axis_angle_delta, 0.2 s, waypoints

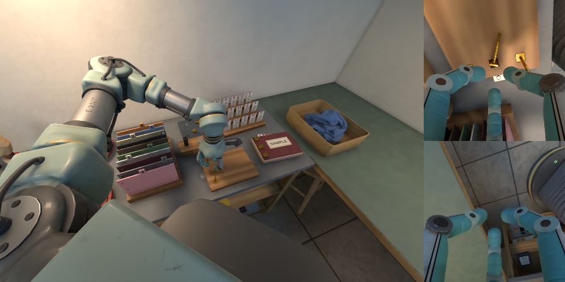R 163 -587 241, 0 0 -100, 0 100 0, 22, tips 0 -19 147, 16 9 146, -16 9 146. L 414 202 84, 0 1 -100, -45 -90 -1, 27, tips 0 22 146, 19 -11 147, -18 -10 147. Base. Head 28 48. Camera 95 36 624, 59 31 -75, 46 -89 0

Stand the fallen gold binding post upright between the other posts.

right position: 0.0 0.0 0.0; rotation: -0.57 -0.81 -0.10 0.1; gripper: 2.2; thumb: 0.0 0.0 0.0; index: 0.0 0.0 0.0; middle: 0.0 0.0 0.0
left position: 0.0 0.0 -2.6; gripper: 1.6; thumb: 0.0 -0.2 -0.1; index: -0.4 0.2 -0.2; middle: 0.5 0.2 -0.2
base: 0.0 0.0 0.0
head: -0.1 0.0
